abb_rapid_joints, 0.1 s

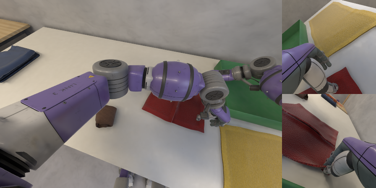R joints 76 58 -58 67 118 -66 -82, 525 -321 22, 4 13 -99, 31 94 13, 0, tips 16 42 125, 22 54 127, 2 48 125, -12 47 122. L joints 94 -11 -92 83 73 -57 -10, 318 -268 46, 2 7 -100, 22 97 7, 46, tips 15 -16 124, 21 -77 125, 4 -77 125, -13 -78 122. Torso joints 418. Base. Head 5 58. Camera 160 6 484, 53 5 -85, 9 -100 0
T_ROB_R: MoveAbsJ [75.8,58.0,-57.7,67.1,117.8,-65.6,-82.0], vmax, fine, tool0;
T_ROB_R: g_MoveTo 0.0;
T_ROB_R: Set_thumb [15.7,41.6,125.1];
T_ROB_R: Set_index [21.6,53.6,126.6];
T_ROB_R: Set_middle [2.4,48.1,124.6];
T_ROB_R: Set_ring [-12.3,47.1,121.7];
T_ROB_L: MoveAbsJ [94.0,-10.6,-91.8,82.9,72.5,-57.1,-10.4], vmax, fine, tool0;
T_ROB_L: g_MoveTo 45.9;
T_ROB_L: Set_thumb [15.0,-16.4,124.5];
T_ROB_L: Set_index [20.6,-77.4,125.2];
T_ROB_L: Set_middle [4.1,-77.2,125.5];
T_ROB_L: Set_ring [-12.9,-77.6,121.7];
Set_torso [417.7];
Set_base [0.0,0.0,0.0];
Set_head [5.1,58.0];

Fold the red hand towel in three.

T_ROB_R: MoveAbsJ [75.8,58.0,-57.7,67.0,117.8,-65.6,-82.1], vmax, fine, tool0;
T_ROB_R: Set_thumb [21.4,83.7,99.6];
T_ROB_R: Set_index [18.5,24.2,111.4];
T_ROB_R: Set_middle [5.5,37.3,117.9];
T_ROB_R: Set_ring [-12.3,47.4,121.7];
T_ROB_L: MoveAbsJ [91.8,-12.0,-93.6,81.8,69.9,-55.6,-9.0], vmax, fine, tool0;
T_ROB_L: Set_thumb [15.1,-16.2,124.5];
T_ROB_L: Set_index [20.5,-77.5,125.2];
T_ROB_L: Set_middle [4.1,-76.9,125.4];
T_ROB_L: Set_ring [-12.9,-77.7,121.7];
Set_base [-0.1,0.0,0.0];
